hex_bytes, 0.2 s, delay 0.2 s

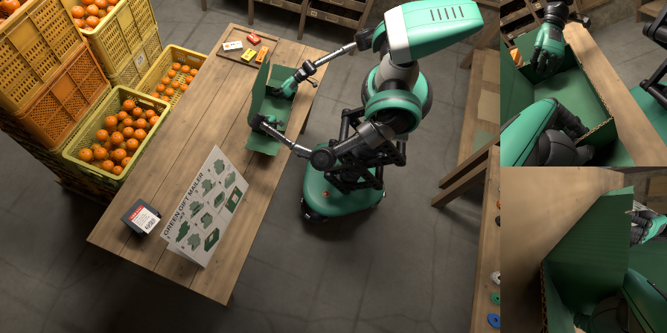R 156 1383 1144, -68 69 27, -32 5 -94, 0, tips 13 37 124, 20 51 125, 4 53 125, -12 51 121, -28 50 109. L 131 1363 891, 24 96 -15, -28 -8 -96, 0, tips 16 -39 124, 22 -51 126, 4 -51 124, -12 -49 122, -27 -48 109. Base. Camera 1409, 1 89 46, 100 -1 0

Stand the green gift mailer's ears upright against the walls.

800800800800800800FFF80080080080080080080080080080080080080080080080E7FA7EC809819809FF0800800800800800800800800800800800800800800800800800800
